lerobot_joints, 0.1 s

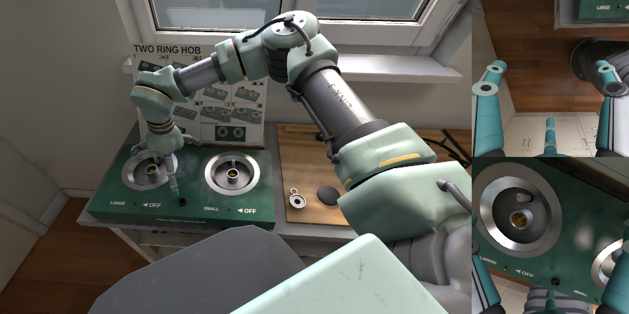R joints 102 15 -113 92 -102 77 -1, 520 -22 91, 6 8 -100, -60 -80 -10, 142, tips 0 -109 127, 94 54 130, -94 55 129. L joints 125 64 -104 106 -117 129 -93, 419 370 286, 0 0 -100, 0 -100 0, 142, tips 0 82 147, 71 -41 147, -71 -41 147. Torso joints 307. Base. Head -25 49. Camera 97 -32 560, 59 -28 -75, -43 -90 0
{"right_j1.pos": 102.1, "right_j2.pos": 15.1, "right_j3.pos": -112.7, "right_j4.pos": 92.0, "right_j5.pos": -102.2, "right_j6.pos": 76.7, "right_j7.pos": -1.3, "right_grip.pos": 100, "right_thumb_x.pos": 0.0, "right_thumb_y.pos": -108.6, "right_thumb_z.pos": 127.4, "right_index_x.pos": 93.8, "right_index_y.pos": 54.1, "right_index_z.pos": 129.9, "right_middle_x.pos": -94.3, "right_middle_y.pos": 54.5, "right_middle_z.pos": 129.5, "left_j1.pos": 124.8, "left_j2.pos": 63.8, "left_j3.pos": -103.6, "left_j4.pos": 106.4, "left_j5.pos": -116.7, "left_j6.pos": 128.8, "left_j7.pos": -93.2, "left_grip.pos": 100, "left_thumb_x.pos": 0.0, "left_thumb_y.pos": 82.0, "left_thumb_z.pos": 146.6, "left_index_x.pos": 71.1, "left_index_y.pos": -41.0, "left_index_z.pos": 146.5, "left_middle_x.pos": -71.1, "left_middle_y.pos": -41.0, "left_middle_z.pos": 146.5, "t1.pos": 307.4, "forward.pos": 0.0, "left.pos": 0.0, "turn_left.pos": 0.0, "pan.pos": -25.4, "tilt.pos": 48.6}

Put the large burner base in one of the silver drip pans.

{"right_j1.pos": 103.8, "right_j2.pos": 18.3, "right_j3.pos": -112.7, "right_j4.pos": 96.2, "right_j5.pos": -102.3, "right_j6.pos": 77.1, "right_j7.pos": -1.0, "right_grip.pos": 100, "right_thumb_x.pos": 0.0, "right_thumb_y.pos": -100.5, "right_thumb_z.pos": 134.5, "right_index_x.pos": 86.3, "right_index_y.pos": 49.6, "right_index_z.pos": 135.9, "right_middle_x.pos": -86.7, "right_middle_y.pos": 49.5, "right_middle_z.pos": 135.6, "left_j1.pos": 124.9, "left_j2.pos": 63.8, "left_j3.pos": -103.6, "left_j4.pos": 106.5, "left_j5.pos": -116.7, "left_j6.pos": 128.9, "left_j7.pos": -93.1, "left_grip.pos": 100, "left_thumb_x.pos": 0.0, "left_thumb_y.pos": 82.0, "left_thumb_z.pos": 146.6, "left_index_x.pos": 71.1, "left_index_y.pos": -41.0, "left_index_z.pos": 146.5, "left_middle_x.pos": -71.1, "left_middle_y.pos": -41.0, "left_middle_z.pos": 146.5, "t1.pos": 307.4, "forward.pos": 0.1, "left.pos": 0.1, "turn_left.pos": 0.0, "pan.pos": -25.4, "tilt.pos": 48.6}
